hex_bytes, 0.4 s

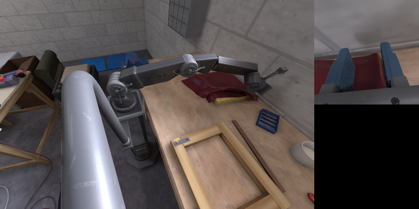R 592 413 458, 81 51 28, 33 0 -94, 38. Camera 501, 0 78 63, 100 0 0

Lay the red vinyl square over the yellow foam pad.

81E75F43B8236FD7F2818
